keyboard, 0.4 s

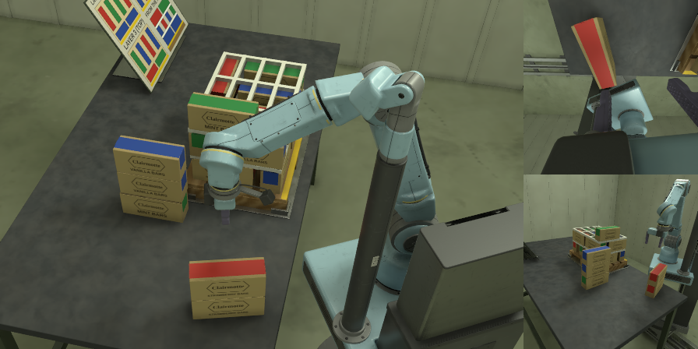R -51 1049 908, 1 100 0, -4 0 100, 72. Base. Camera 2072, 2 71 70, 100 -3 0

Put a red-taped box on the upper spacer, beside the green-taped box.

> d5 f71 s56 q3
